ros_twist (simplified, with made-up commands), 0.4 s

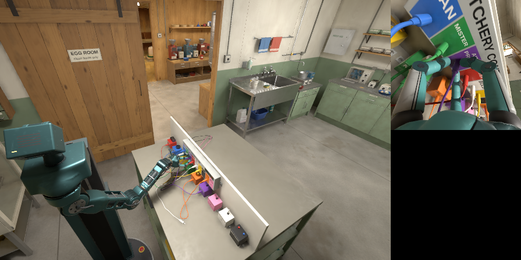R -153 666 1021, 0 98 -21, 86 10 49, 24, tips 0 -22 153, 16 9 151, -18 10 152. Base. Camera 718 202 1943, -71 43 -56, 49 87 3

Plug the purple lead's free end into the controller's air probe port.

twist: {linear: {x: -0.001, y: -0.003, z: 0.002}, angular: {x: 0.00, y: 0.00, z: 0.00}}
gripper: {position: 0.032}
thumb: {thumb_x: 0.000, thumb_y: 0.000, thumb_z: -0.001}
index: {index_x: 0.009, index_y: 0.006, index_z: 0.003}
middle: {middle_x: 0.000, middle_y: 0.000, middle_z: 0.000}
cmd_vel: {linear: {x: 0.000, y: 0.000}, angular: {z: 0.000}}
